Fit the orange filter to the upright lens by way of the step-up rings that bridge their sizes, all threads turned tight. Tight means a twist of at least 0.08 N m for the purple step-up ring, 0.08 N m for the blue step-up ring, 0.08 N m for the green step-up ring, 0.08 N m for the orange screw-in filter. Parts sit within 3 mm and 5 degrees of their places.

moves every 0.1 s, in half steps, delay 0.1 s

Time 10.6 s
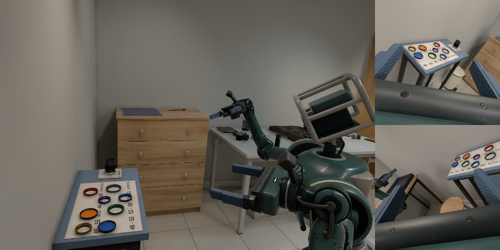C514 R544555533434514426435538566110e619611580 L527565384415509553551485585110e571634341

hold
B501499501
B503497502
B506494504
B510490506
B513486509
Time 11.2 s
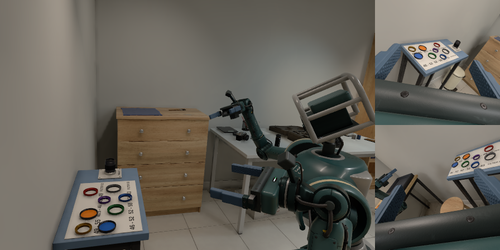C514 R543555533434514426435538565110e618611582 L527565384415509552551485585110e571634343

B516483511
B519481513
B522478514
B525476516
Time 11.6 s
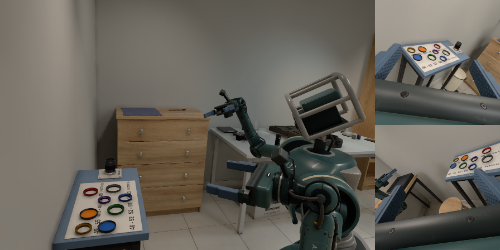C514 R536555539436514424433538563110e609611589 L525565390414509550548485586110e570634349

B527473518
B530471520
B532468521
B534466523
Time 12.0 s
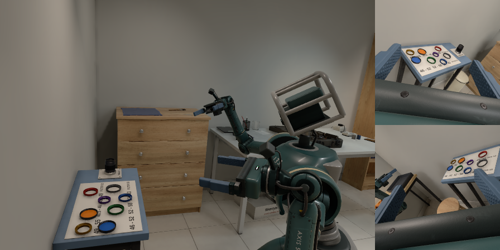C514 R523555548441514421430538560110e594611602 L520565398411509545543485589110e567634360

B535465524
B536464524
B538463525
B539462526
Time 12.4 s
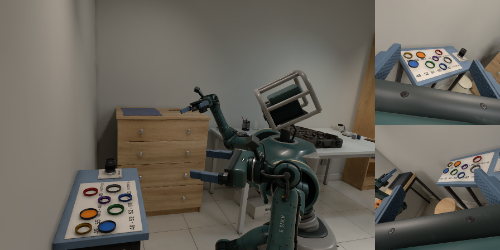C514 R507555558446514417426538555110e573611617 L514565409408509539537485592110e564634374

B540461526
B540461526
B540461527
B540461527
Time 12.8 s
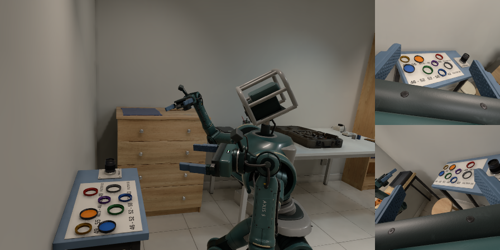C514 R487555568453514413422538549110e549611632 L506565420406509532530485594110e558634389

B540461526
B539461526
B539462526
B537463525
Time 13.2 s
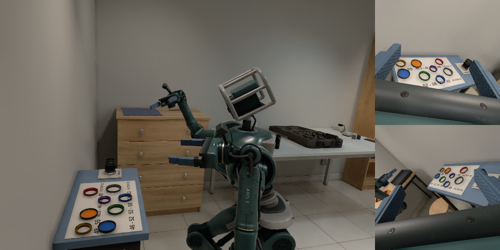C514 R466555577460514410418538543110e523611645 L496565430403509524523485596110e551634403

B535466523
B533467522
B532469521
B529471519
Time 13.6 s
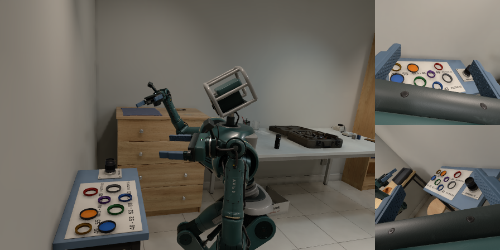C514 R447555583466514407415538537110e499611656 L488565439402509517516485598110e544634416

B527473518
B524476516
B521479514
B518481512
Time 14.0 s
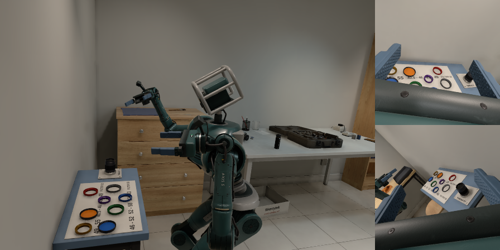C514 R432555588471514405413538532110e480611662 L480565446401509512510485598110e538634426

B516484511
B513487509
B509491506
B506494504
